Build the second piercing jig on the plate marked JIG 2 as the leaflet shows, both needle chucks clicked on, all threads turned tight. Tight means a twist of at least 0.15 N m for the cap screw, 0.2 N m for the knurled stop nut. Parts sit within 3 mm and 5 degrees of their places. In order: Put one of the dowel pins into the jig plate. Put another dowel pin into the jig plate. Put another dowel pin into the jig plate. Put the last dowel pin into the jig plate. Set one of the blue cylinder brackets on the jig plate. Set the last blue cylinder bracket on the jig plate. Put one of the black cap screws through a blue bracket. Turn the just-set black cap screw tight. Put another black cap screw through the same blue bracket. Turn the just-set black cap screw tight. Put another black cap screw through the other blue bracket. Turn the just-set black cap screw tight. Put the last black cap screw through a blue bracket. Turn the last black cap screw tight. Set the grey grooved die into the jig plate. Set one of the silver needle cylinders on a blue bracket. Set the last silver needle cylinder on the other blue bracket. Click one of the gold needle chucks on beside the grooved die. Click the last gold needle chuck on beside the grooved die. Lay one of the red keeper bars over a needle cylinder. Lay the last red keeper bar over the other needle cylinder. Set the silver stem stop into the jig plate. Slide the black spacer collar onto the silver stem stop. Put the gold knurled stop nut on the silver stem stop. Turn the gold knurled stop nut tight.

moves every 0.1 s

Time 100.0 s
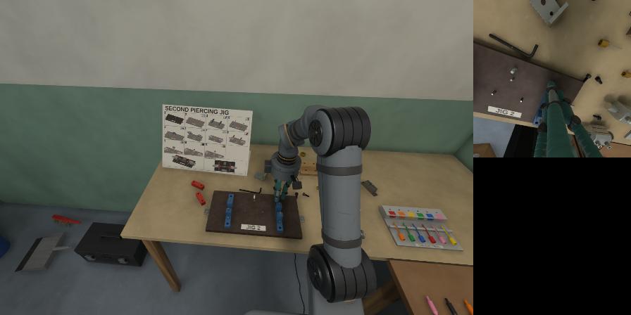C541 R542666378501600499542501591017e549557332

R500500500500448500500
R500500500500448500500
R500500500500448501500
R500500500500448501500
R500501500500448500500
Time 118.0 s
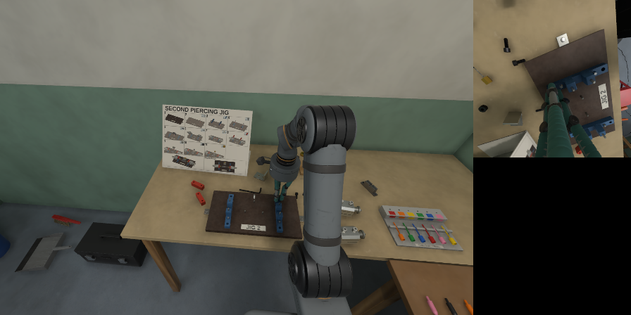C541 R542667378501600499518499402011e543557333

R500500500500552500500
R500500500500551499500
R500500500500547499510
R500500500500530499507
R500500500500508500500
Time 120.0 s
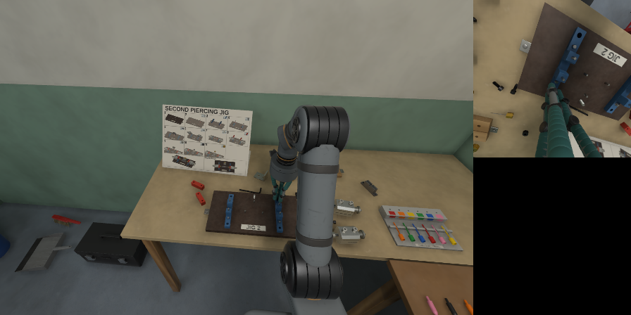C541 R542667378501600499445499416013e540557333

R500500500500509500500
R500500500499481500500
R500500500500459500500
R500500500500450500500
R500500500500449501500
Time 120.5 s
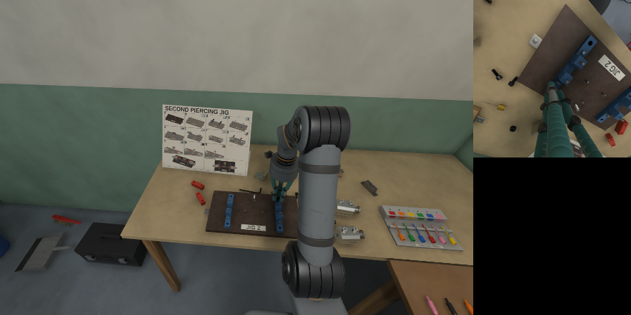C541 R542667378501600499473499404018e541557333

R500500500499449501500
R501500500500453500482
R500500500500470500500
R500500500500488501500
hold
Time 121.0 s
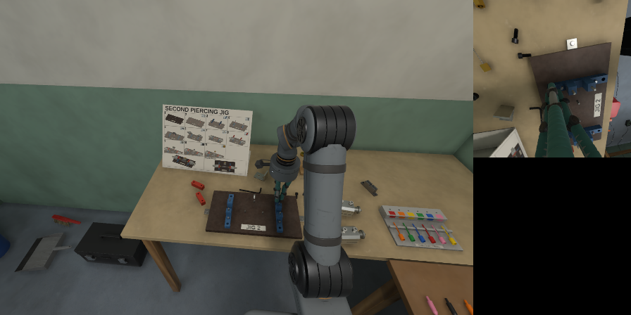C541 R542667378501600499547499412011e543557333

R500500500500500500500
hold
hold
R500500500500522500500
R500500500500543500500
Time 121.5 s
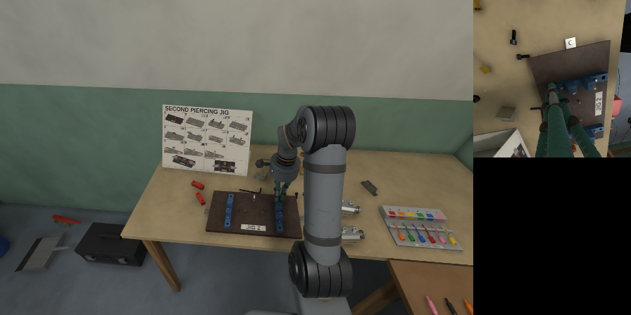C541 R542667378501600499536499407010e542557333

R500500500500550499500
R500499500500550499500
R500499500500550499500
R500499500501548499510
R500499500501531499507
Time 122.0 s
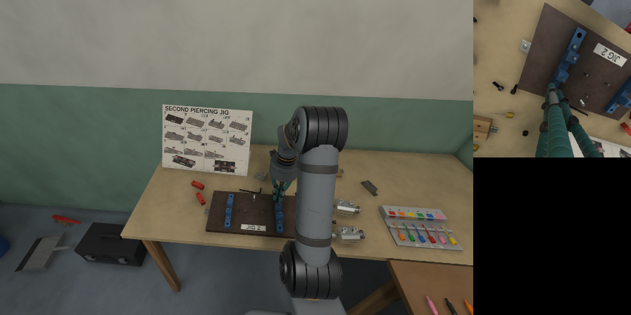C541 R542667378501600499445499416012e540557333

R500500500500508500500
R500501500499481500500
R500501500500460500500
R500500500500450501500
R500499500500449501500
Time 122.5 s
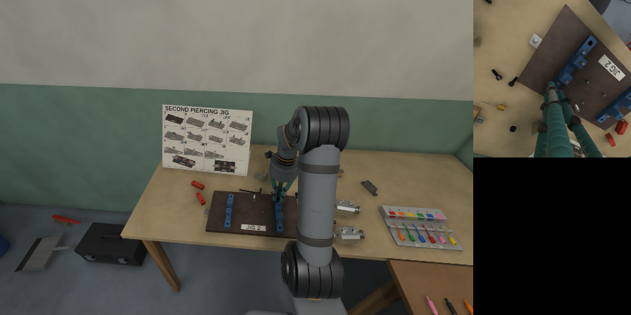C541 R542667378501600499483499401018e541557333

R501500500500450500500
R500500500500453500483
R500500500499469501500
R500500500499491501500
R500500500500519500500
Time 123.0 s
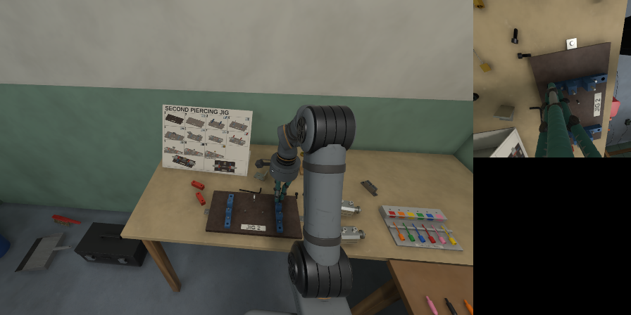C541 R542667378501600499546498411011e543557333

R500500500501541499500e500500500
R500500500500550499500
R501500500500551500500
R500500500501551500500
R500500500501547499510
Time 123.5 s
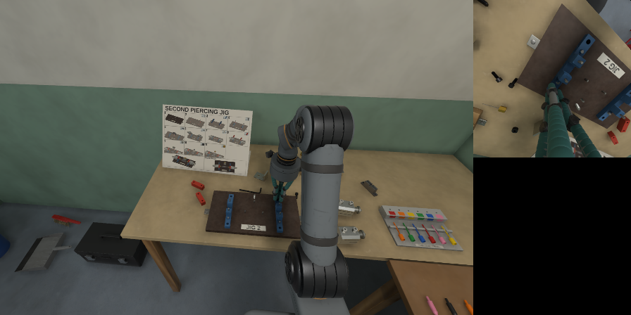C541 R542667378501600498470499405010e542557333

R500500500500530499507
R500500500500508500500
R500500500500481500500
R501500500500460500500
R500500500500450500500
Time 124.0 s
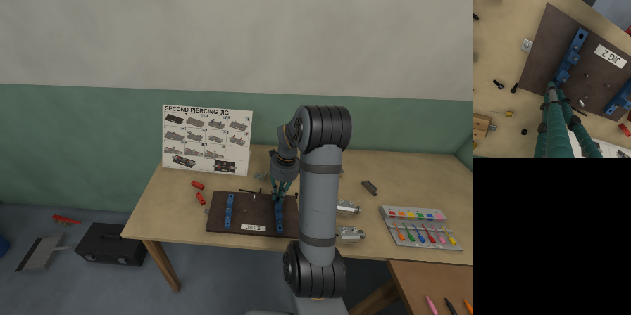C541 R542667378501600499464500407018e541557333

R500500500499449500500
R500500500499449501500
R500500500500453501482
R500500500500470501500
R500500500500491500500
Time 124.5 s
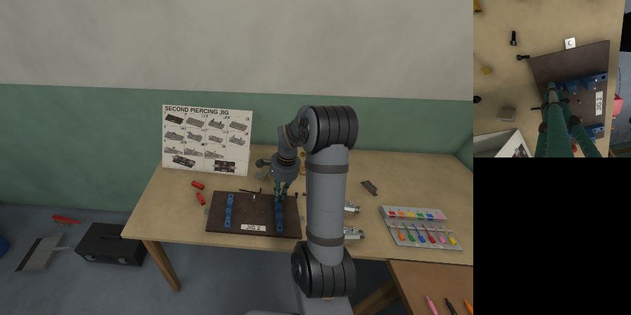C541 R542667378501600499545499411012e544557333

R500500500500519500500
R500500500500541500500
R500500500500550500500
R500500500500551499500
R500500500500550499500
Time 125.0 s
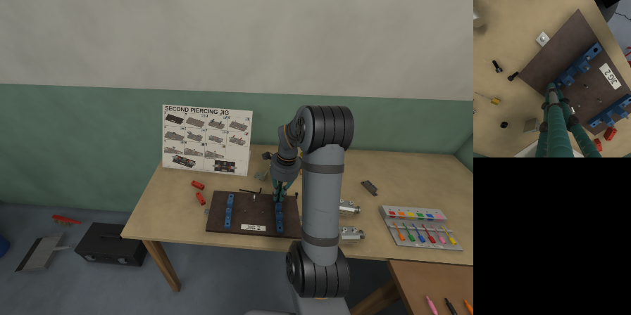C541 R542667378501600499488499401010e542557333

R500500500500547499510
R500500500500530499507
R500500500500511500500
R500500500500496500500
R500500500500487500500
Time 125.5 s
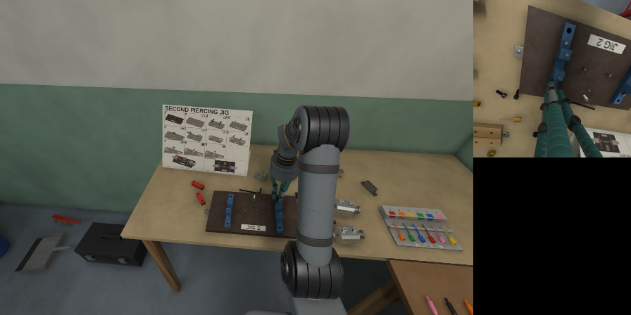C541 R542667378501600498440499420018e540557333

R500500500500483500500
R501500500500483500500
R500500500500483500500
R500500500500480500500
R500500500500469500500
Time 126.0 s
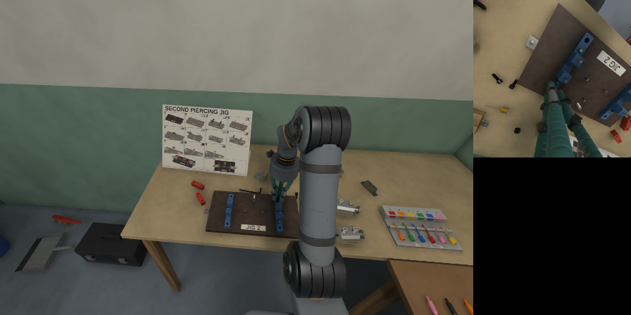C541 R542667378501600499470499405018e541557333

R500500500500457501500
R500500500500450501500
R500500500500453501482
R500500500500470500500
R500500500500491500500
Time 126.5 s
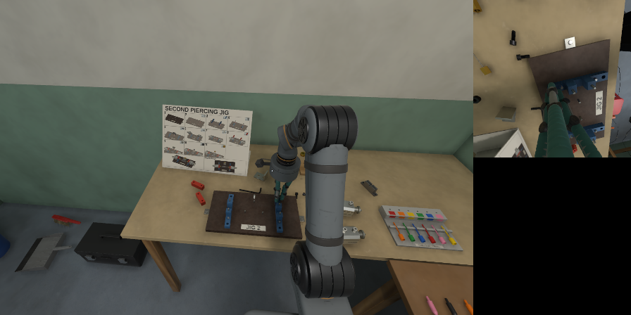C541 R542667378501600499545499411012e543557333

R500500500500518500500
R500500500500541500500
R500500500500550500500
R500500500500496500500
hold
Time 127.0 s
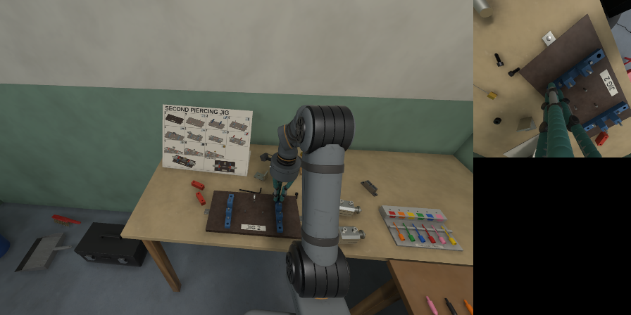C541 R543667378501600499512499401011e543557333

hold
hold
R500500500500500500500
hold
R500500500500504500500
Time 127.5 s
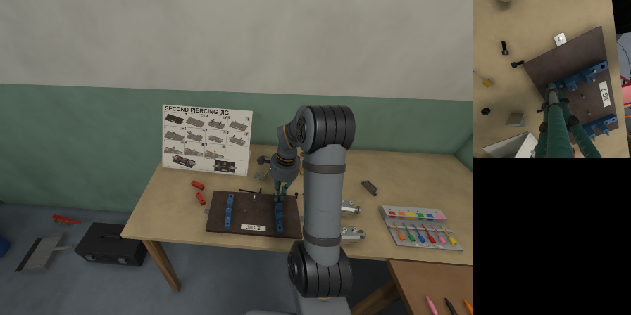C541 R542667378501600499522499402010e542557333

R500500500500510500500
R500500500500513500500
R500500500500513500500
R500500500500496500500
hold
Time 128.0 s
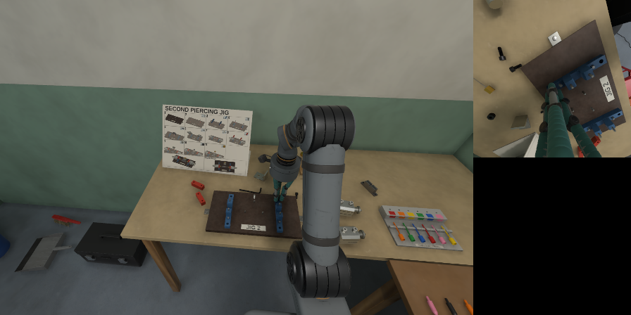C541 R542667378501600499514499401011e542557333

hold
hold
hold
R500500500500501500510
R500500500500501500507
R500500500500500500500
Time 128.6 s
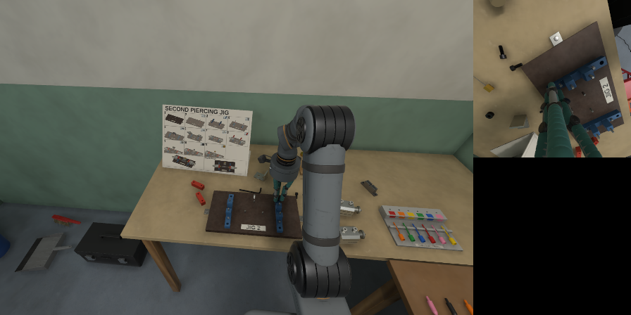C541 R542667378501600499514499401014e542557333

hold
R500497500
R500488500
R501481500499498499500
R504478502498493498500
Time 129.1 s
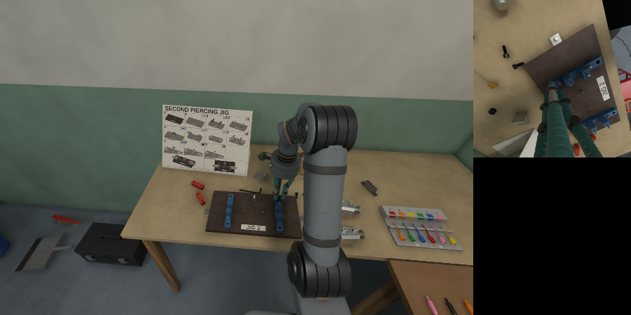C541 R542663378502600499516498401018e542555331

R507482504496486496532
R510492505493478493500
R512500506490472491500
R512504508490469490500
R513505508490469491500
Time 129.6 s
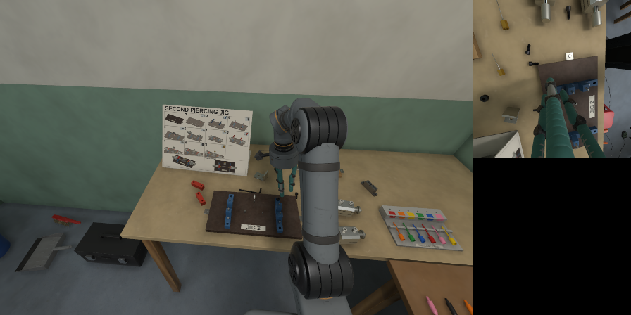C541 R548658381517598489554481418040e540559337

R514504507488470492500
R514504507485472493500
R513504508484472493500
R513504508484472494500
R513504508483472494500
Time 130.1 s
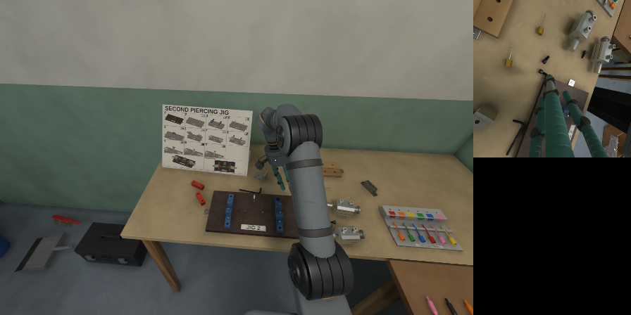C541 R556660386538590478583456466050e536571348

R514504508482472495500
R513504508480473496500
R514503507479475497500
R514504507478476497500
R513504508477477497500
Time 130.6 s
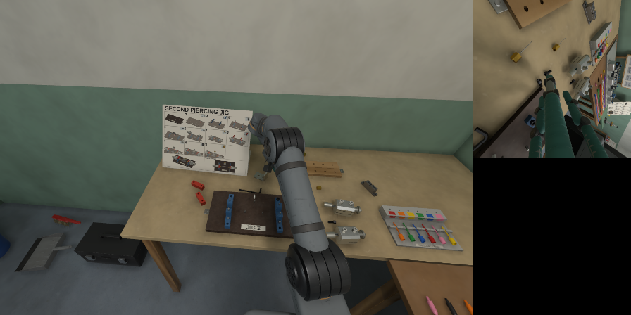C541 R563662390557576469582450528050e531586358

R511504507478479497500
R510504506482482498500
R508506504487487498500
R505507503493492499500
R502507502497497499500
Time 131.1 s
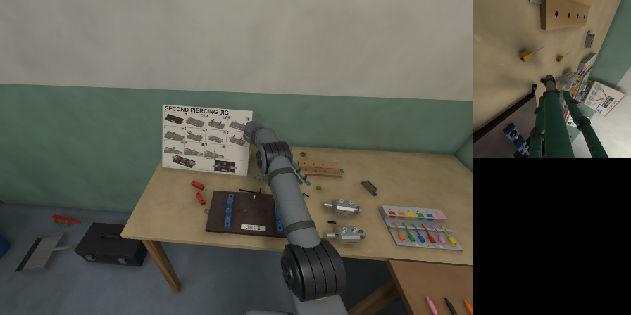C541 R568665393568565466568461563050e527600362

R501505500
R500502500500500500500
R500501500
hold
hold
hold
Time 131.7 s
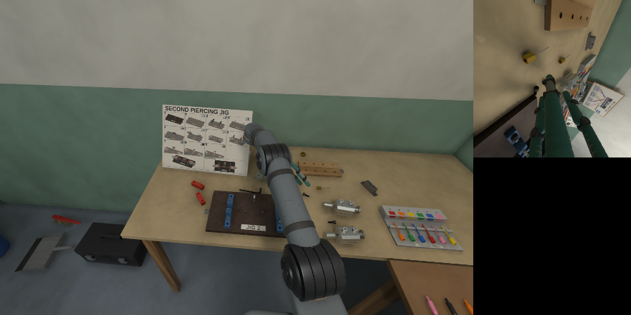C541 R568666393569564466567462563050e527602363

hold
hold
R505505498500500500476
R509509496
R508508497
R504505499500499500500
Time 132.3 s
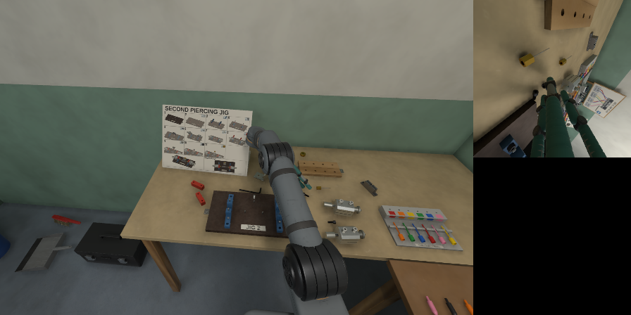C541 R571669392569564466567462563038e529601363

R501503499
hold
hold
hold
R501502500
R502504499
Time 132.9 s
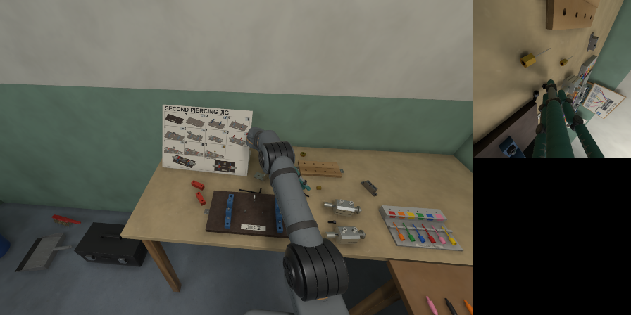C541 R571670392569564466567462564026e529600363

R502505499
R502505499499500500500
R502505499
R502505499
R502505499
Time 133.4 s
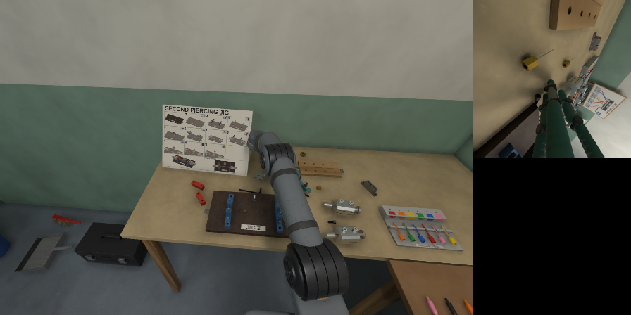C541 R572672391569564466567462564026e530602363

R501504499
hold
hold
R500502500500500501490
R501502500500500500490
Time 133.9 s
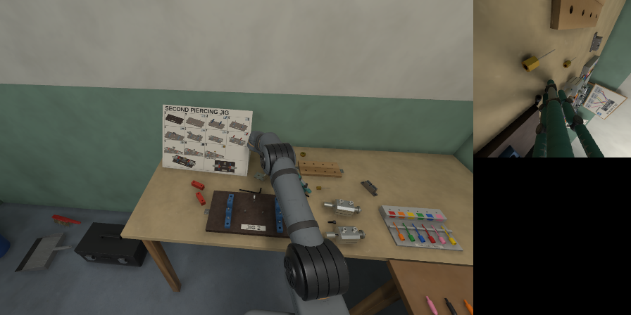C541 R573673391569564466567462564024e530602363

R500502500500500500490
R500501500500500500479
hold
hold
hold
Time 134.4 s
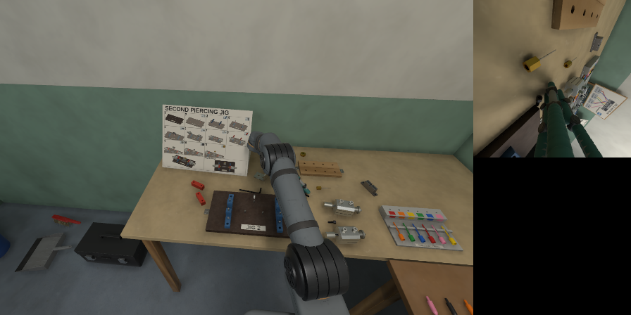C541 R573674391569564466567462564016e530602363

R501490500
R500480499
R497471495502501501500
R494467491504502501500
R490474485513506503500
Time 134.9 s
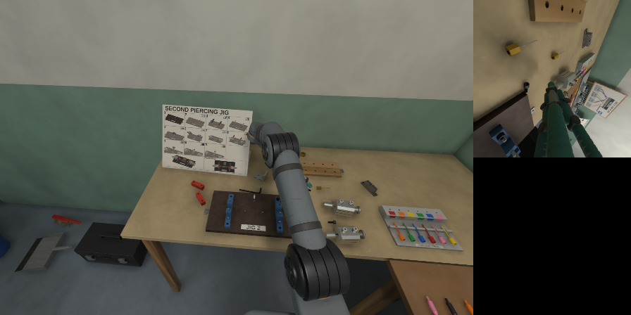C541 R571661388567567469568459560016e530590359

R486485479523510505500e511440466
R482492474529512507500
R480495470531514509500
R477497468529516512500
R477497468526517514500
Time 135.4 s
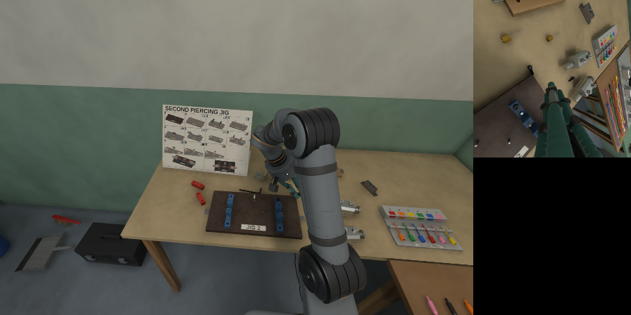C541 R560658374551586498585450515016e536559334

R479497469525517516500
R478497469525517516500
R478496468523518518500
R478496469521518519500e528486444
R483497475516514517500e528493457
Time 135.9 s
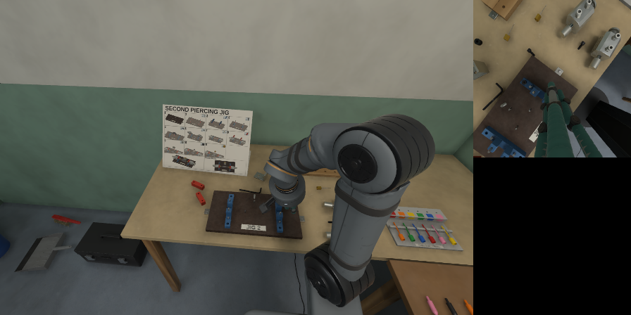C541 R548655357526592528594483470016e548546302

R488498482510510514500e528497473
R490499487508509512500e529499483
R491499487508509511500e528500487
R490501486509509512500e524501488
R490504487509509513500e517502488
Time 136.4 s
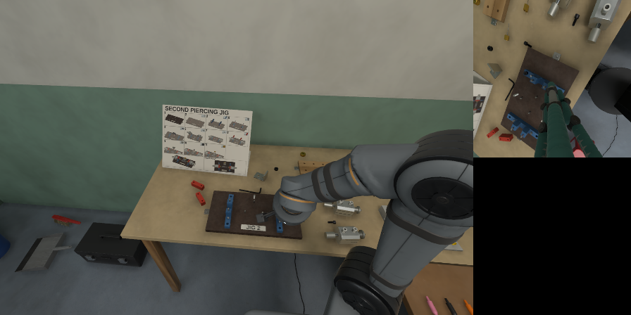C541 R542655349512590542588511453016e562545291

R490507488509508513500e510503487
R492513491506505508500e498505494
R495520492502502504500e487508502
R497519497e488508505
R498511500e494506502
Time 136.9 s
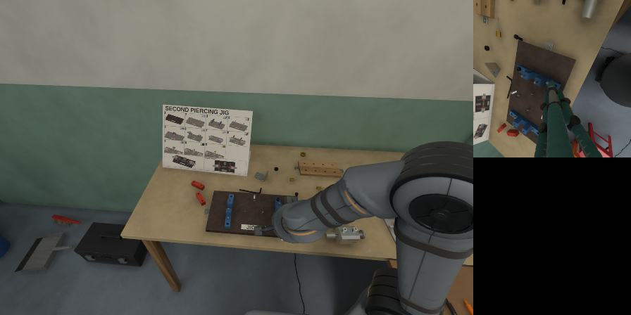C541 R539663344505588548583523449016e561548289

R500504500
hold
hold
hold
hold
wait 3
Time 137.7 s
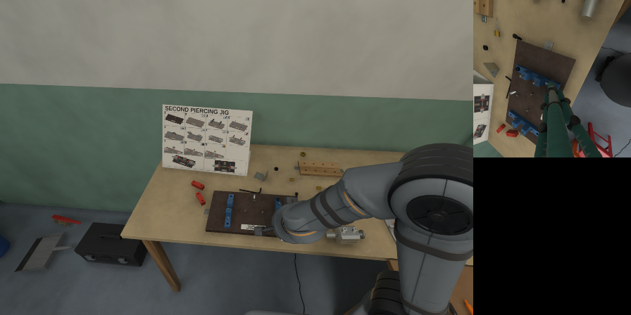C541 R539663345505588548583523449016e560549289

R501501500
R501503499
R500503499
R500503500e499504497
R500503500e500504496
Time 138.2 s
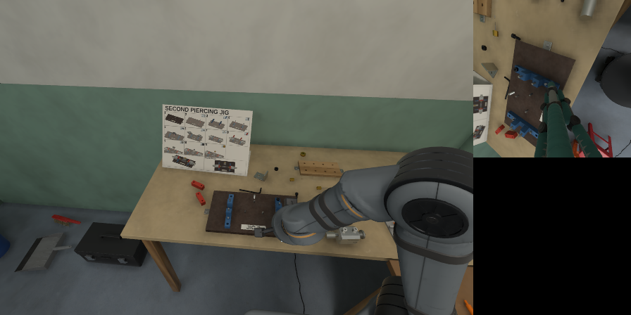C541 R540665344505588548583523449016e560550288

R500503499e499503498
R500503500e499503499
R500503501e499503499
R500504500e498504500
R500505500
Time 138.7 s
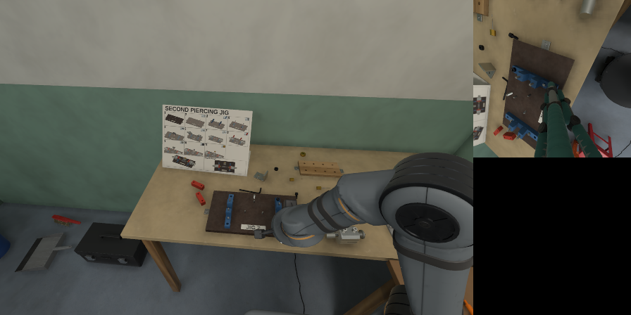C541 R539667344505588548583523449016e559552288

R500505500
R500506500
R500505500
R501505501
R500500500
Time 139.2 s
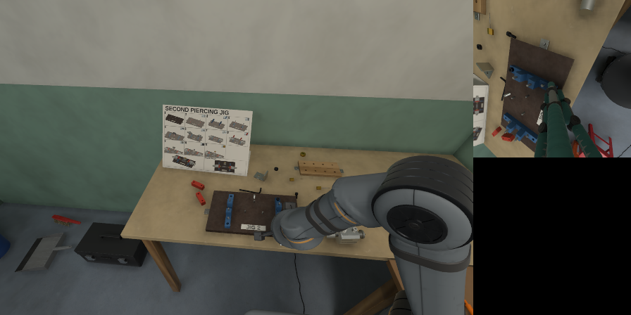C541 R539669345505587549583524449016e557553289

hold
hold
hold
hold
hold
R501500501500500500511
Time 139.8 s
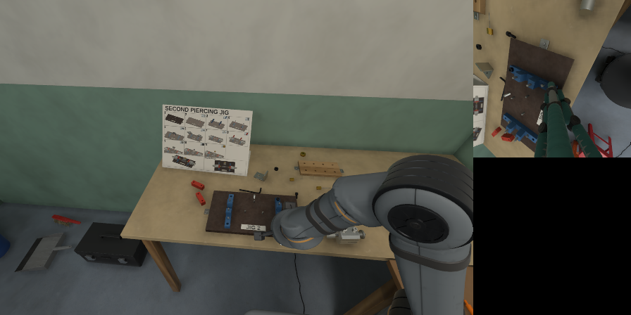C541 R539669344505588548583523449016e558553288

hold
hold
hold
R500499500
R500491499
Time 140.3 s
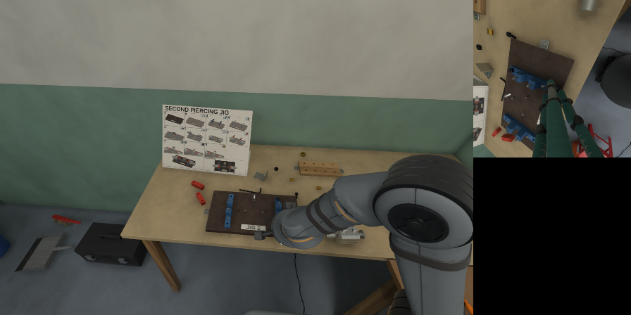C541 R539668345505588548583523449027e558553289

R501483500499500500490
R501485502492500500500
R501492503486500501500
R498497504483500502500
R499500503482500501500
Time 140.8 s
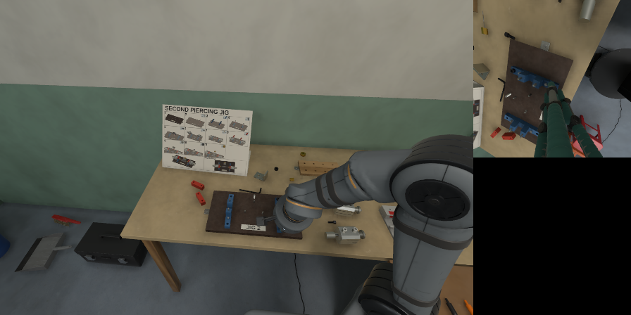C541 R540662345503595532582516445017e563547293

R499502503482500501500
R499503503482499502500
R499502503484499502500
R499501502488499502500
R499501501493500501500
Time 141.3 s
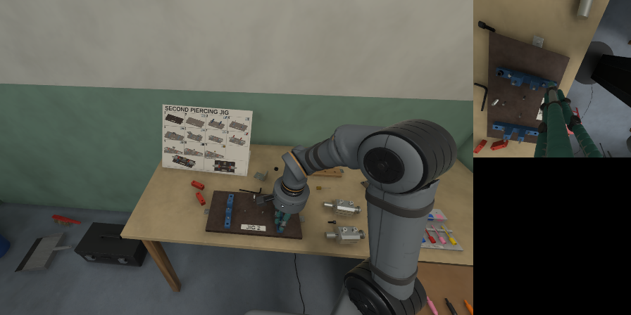C541 R540663347501600504582502443017e560550306

hold
hold
R500500500500499500500
hold
hold
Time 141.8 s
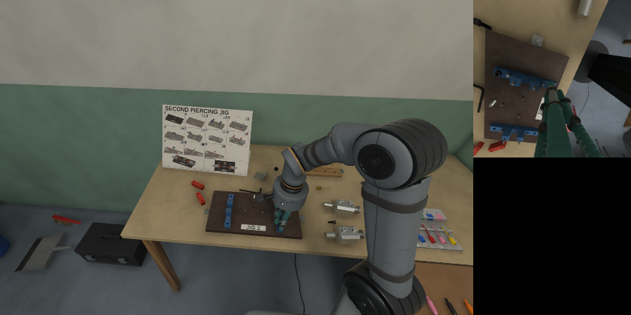C541 R540664347500600499583500444017e559550308

hold
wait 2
R501501500500478500500
R501501500501456500500
R500502501501449500500
R500502500500448500500
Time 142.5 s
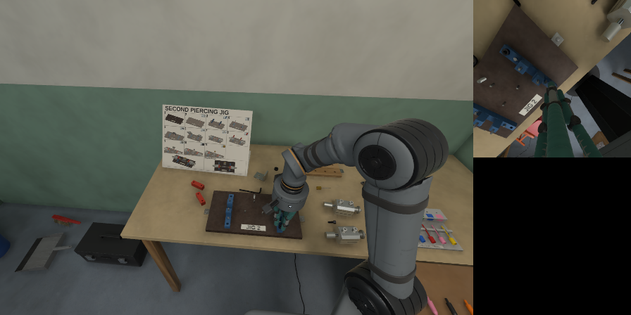C541 R540664347500600500598500483017e559551308

R500502500500447500500
R500501500500447500500
R500501500500448500500
R500502501501448500500
R500502501501448500500
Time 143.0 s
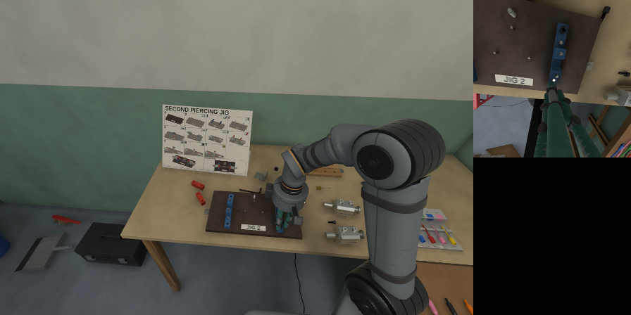C541 R540665347500600500560500580017e559551308

R500502500500448500500
R500502500500448500500
R500501500500448501500
R500501499500448501500
R500501500500448500500
